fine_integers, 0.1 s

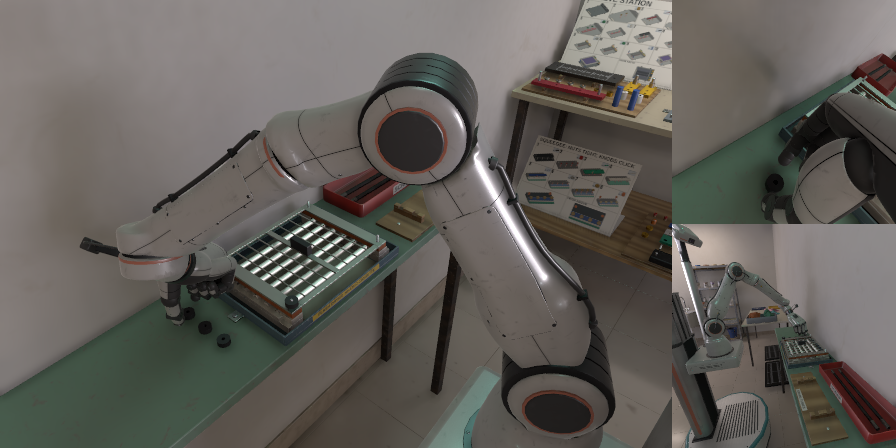R 667 118 892, 18 9 -98, 40 -92 -1, 24, tips 21 35 177, 22 98 178, 9 62 105, -14 57 94, -30 56 85. Base. Camera 2 470 1570, 53 -62 -58, -77 -64 -2
66684,11829,89176,-30136,-6197,-3040,2403,2131,3473,17664,2175,9839,17826,912,6174,10503,-1419,5703,9415,-3050,5564,8477,0,0,0

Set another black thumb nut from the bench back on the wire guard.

66670,11851,88163,-30161,-6193,-3083,2416,2179,3521,17664,2158,9807,17823,910,6166,10481,-1429,5700,9329,-3024,5565,8488,-2,-5,-4
